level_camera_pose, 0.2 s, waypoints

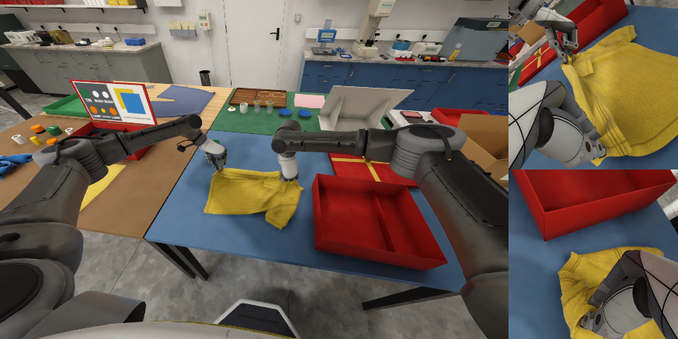R 136 569 510, -15 88 45, 28 47 -84, 0, tips 17 40 135, 18 57 136, 7 49 67, -11 46 60. L -163 569 554, 1 100 -1, -99 1 14, 0, tips 17 -41 135, 18 -58 136, 7 -48 68, -11 -46 60. Base. Head 9 46. Camera 625, 0 72 69, 100 0 0
R534642377485588545528547416000t500500500i500500500m500500500r500500500 L459642389501600499401501514000t500500500i500500500m500500500r500500500 B500500500 E500500

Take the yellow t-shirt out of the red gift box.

R534645381484586548527550418000t504532485i506467484m500499501r500499501 L460645392499600494401500514000t504467484i507533483m500501501r500501501
